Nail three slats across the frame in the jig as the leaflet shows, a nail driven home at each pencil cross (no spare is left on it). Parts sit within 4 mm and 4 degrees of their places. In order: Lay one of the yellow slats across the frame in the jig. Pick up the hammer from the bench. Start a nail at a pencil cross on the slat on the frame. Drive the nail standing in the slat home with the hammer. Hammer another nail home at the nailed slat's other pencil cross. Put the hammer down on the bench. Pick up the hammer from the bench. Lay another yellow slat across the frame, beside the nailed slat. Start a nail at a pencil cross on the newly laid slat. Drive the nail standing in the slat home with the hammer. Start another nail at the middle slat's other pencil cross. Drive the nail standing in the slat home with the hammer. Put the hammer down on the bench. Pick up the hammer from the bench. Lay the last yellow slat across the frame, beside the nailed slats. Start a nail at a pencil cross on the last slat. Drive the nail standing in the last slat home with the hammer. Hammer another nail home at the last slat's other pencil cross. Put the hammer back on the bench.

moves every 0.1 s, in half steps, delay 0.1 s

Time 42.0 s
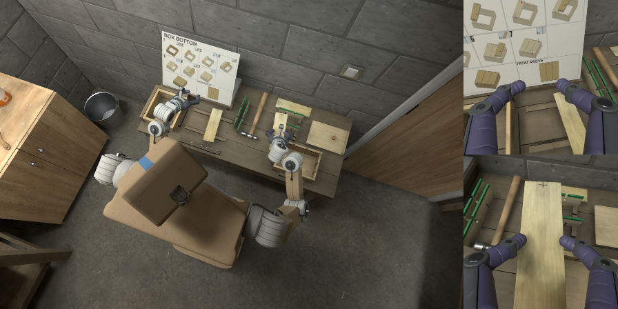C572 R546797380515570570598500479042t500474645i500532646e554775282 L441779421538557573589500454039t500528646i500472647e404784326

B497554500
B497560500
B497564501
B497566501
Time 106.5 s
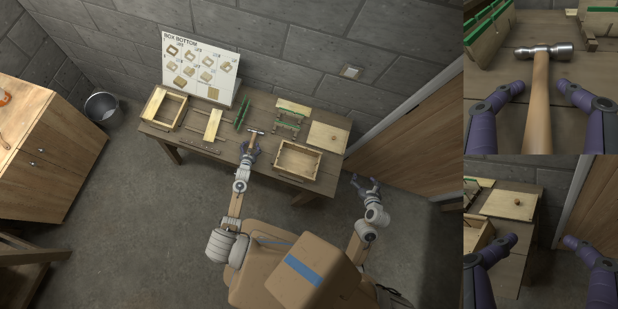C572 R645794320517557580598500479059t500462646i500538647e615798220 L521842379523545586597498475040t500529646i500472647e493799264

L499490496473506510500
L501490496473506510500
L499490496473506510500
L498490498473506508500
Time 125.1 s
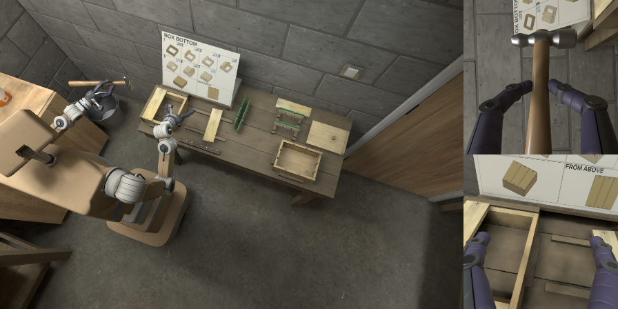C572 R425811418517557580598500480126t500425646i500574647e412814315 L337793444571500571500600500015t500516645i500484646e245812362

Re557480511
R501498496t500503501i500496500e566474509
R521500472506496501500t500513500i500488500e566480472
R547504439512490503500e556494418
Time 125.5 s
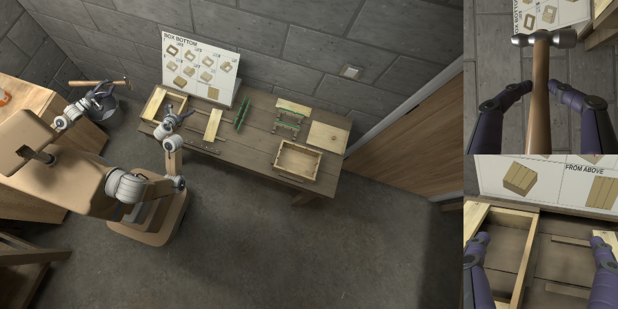C572 R425810417517557580598500480126t500426646i500573647e426810316 L337793444571500571500600500015t500516645i500484646e245811362

R561504422516486502500t500510499i500490499e545496385
R564502418516486500500t500507499i500490499
R563500420516486500500t500506500i500489500
R563500420518488500500t500506500i500488500
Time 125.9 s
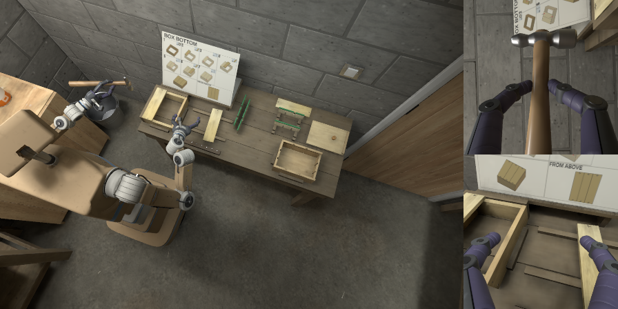C572 R436812403509549587599502488102t500440646i500559647e436808294 L337793444571500571500600500015t500516645i500484646e245812362

R563500422518488500500t500506500i500488499
R563500420519486498500t500507500i500488495
R561500420519486498500t500508500i500488489
R561500422518488500500t500508500i500487485
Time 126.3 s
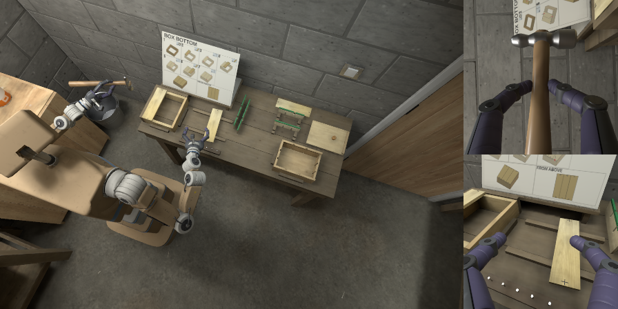C572 R450812386500537593600503499080t500448646i500544645e437801269 L337793444571500571500600500015t500516645i500484646e245812362

R561500422516488500500t500508497i500489489
R561500424516488500500t500508493i500489493
R561504424518486500500t500508490i500490498
R558508427518486500500t500512487i500487499
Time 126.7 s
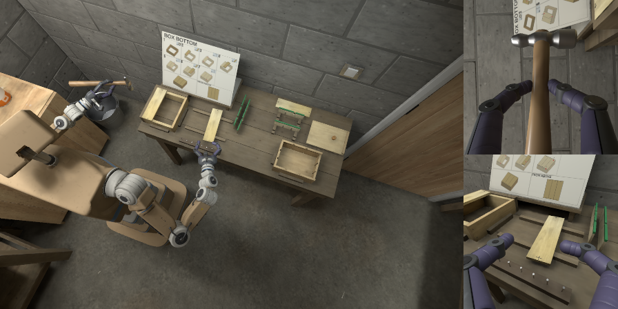C572 R464812369491525596600502509055t500458643i500529631e436794257 L338793444571500571500600500015t500516645i500484646e245812362

R548526441515490499500t500510490i500489500
R533548462510494500500t500508494i500495500
R515562487t500506498i500496500
R501566504t500505500
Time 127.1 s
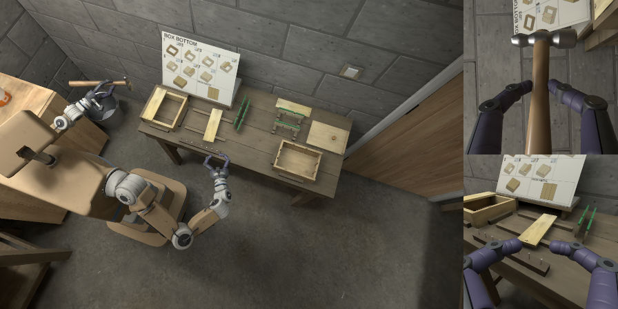C572 R475819356484514598599501516030t500471630i500517631e441789257 L338793444571500571500600500015t500516645i500484646e245812362

R494566509t500505500
R494564509t500507500
R497542505
R498514502t500505500
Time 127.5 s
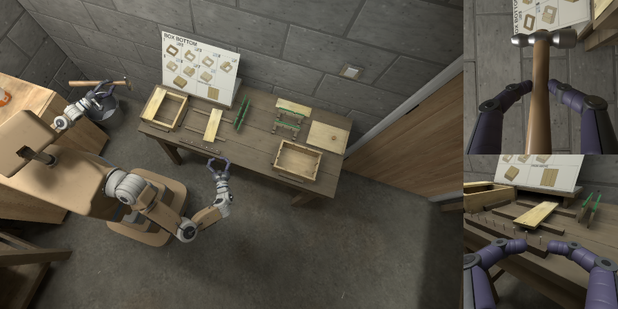C572 R475833358483513598599501517022t500477630i500515631e443792263 L338793444571500571500600500015t500516645i500484646e245812362

Rt500504500
Rt500504500
Rt500501499i500496498
R498498500t500501500i500499500
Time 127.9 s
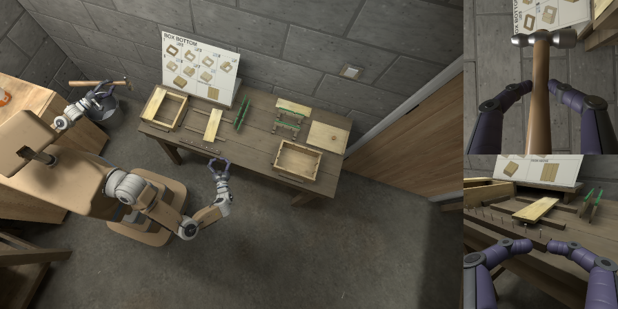C572 R475836358484514598599501517015t500484630i500515631e444793264 L338793444571500571500600500015t500516645i500484646e245812362

Ri500501500
Ri500502501
R495500511
R495506523
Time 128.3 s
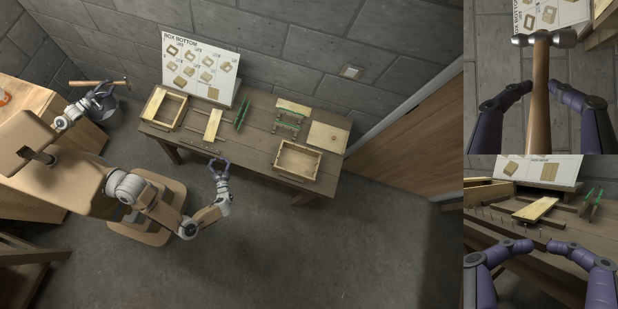C572 R475836358484514598599501517014t500484630i500515630e444793265 L338793444571500571500600500015t500516645i500484646e245812362

R496508528
R496508528500500498500
R495504523
R494502519500500500500
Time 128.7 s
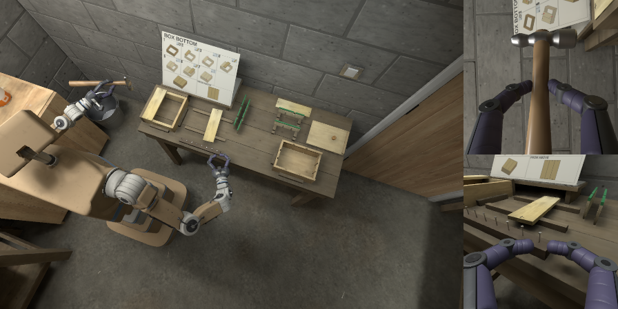C572 R474838364483514598599500517015t500484630i500515631e445795269 L338793444570500571500600500015t500516645i500484646e245812362

R494502517
R494502517
R496500509
R497498503
